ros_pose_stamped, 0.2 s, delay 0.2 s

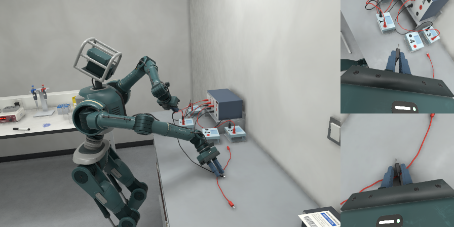R 680 -271 18, 54 -46 -70, -65 -76 1, 22. L 450 11 249, 30 63 -72, 91 -42 1, 11. Base. Camera 625 -1452 765, -13 93 -34, 99 12 -6
right_pose: {position: {x: 0.6800, y: -0.2709, z: 0.0179}, orientation: {x: 0.867, y: -0.316, z: 0.361, w: 0.135}}
right_gripper: {position: 0.0219}
left_pose: {position: {x: 0.4500, y: 0.0108, z: 0.2493}, orientation: {x: -0.780, y: -0.500, z: -0.321, w: 0.199}}
left_gripper: {position: 0.0108}
base: {forward: 0.0000, left: 0.0000, turn_left: 0.000}

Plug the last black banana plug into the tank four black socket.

right_pose: {position: {x: 0.6803, y: -0.2709, z: 0.0162}, orientation: {x: 0.867, y: -0.318, z: 0.360, w: 0.132}}
right_gripper: {position: 0.0000}
left_pose: {position: {x: 0.4510, y: 0.0104, z: 0.2492}, orientation: {x: -0.780, y: -0.500, z: -0.320, w: 0.199}}
left_gripper: {position: 0.0000}
base: {forward: 0.0000, left: -0.0003, turn_left: 0.000}
